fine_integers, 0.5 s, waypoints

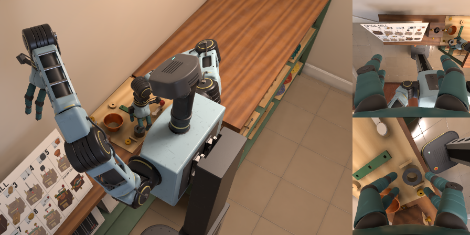R 336 -222 74, 0 0 -100, -87 50 0, 54, tips 19 -35 131, 19 35 131, -19 35 131, -19 -35 131. L 376 211 583, 0 0 -100, 0 -100 0, 112, tips 19 66 131, 19 -66 131, -19 -66 131, -19 66 131. Base. Camera -318 835 1572, 27 -59 -76, -85 -51 9
33586,-22217,7378,-15672,27198,-29,5368,1894,-3508,13092,1857,3480,13104,-1857,3500,13077,-1857,-3471,13120,37621,21130,58321,31413,24,-11,11170,1857,6609,13105,1857,-6608,13104,-1857,-6607,13105,-1857,6612,13102,0,0,0

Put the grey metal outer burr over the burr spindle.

33503,-22006,4164,-15661,27200,-35,5411,1894,-3528,13093,1857,3514,13106,-1857,3541,13063,-1857,-3465,13124,37603,21118,58330,31404,24,-22,11170,1857,6609,13105,1857,-6608,13104,-1857,-6607,13105,-1857,6613,13102,2,-5,0
